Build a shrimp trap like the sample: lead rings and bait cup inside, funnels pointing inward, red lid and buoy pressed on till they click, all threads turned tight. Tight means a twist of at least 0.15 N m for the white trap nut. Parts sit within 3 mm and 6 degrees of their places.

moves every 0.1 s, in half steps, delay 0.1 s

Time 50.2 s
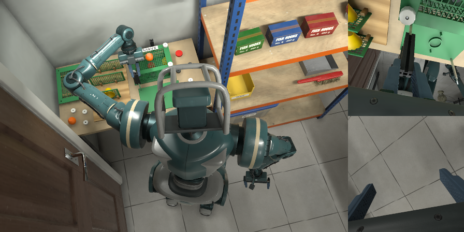C567 R601948324520592466404525511110e606825346 L440816433509589456598501522020e389769399

L498548501
L501552502
L501552502
L501550502e504510503
L498542501e504506505
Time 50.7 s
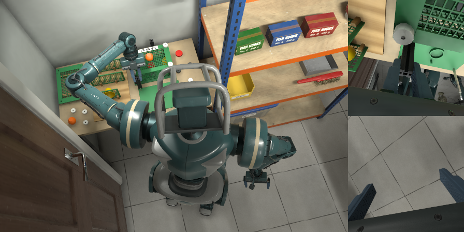C567 R601948324520592466404525511110e606825346 L440830433509589455598501522020e389773399

L498530501e504506503
L499524503e504508503
L499520503e500502500
Le500502500
L498502501500498500500
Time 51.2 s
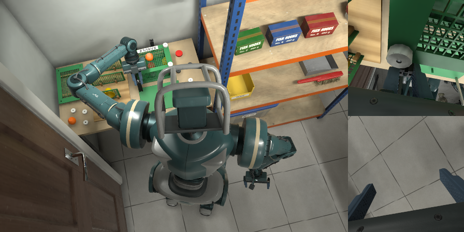C567 R601948324520592466404525511110e606825346 L440836433509589455598501522020e390774399

hold
L500500500
L500500500500500500511
hold
hold
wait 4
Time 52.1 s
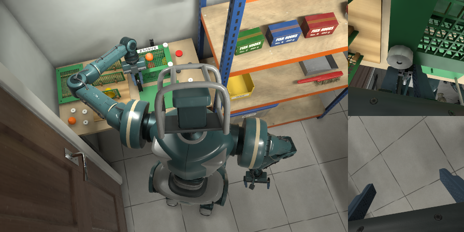C567 R601948324520592466404525511110e606825346 L440836433510589455597501522028e390774399

hold
L500496500
L500480500
L500458500
L500444500501498502500
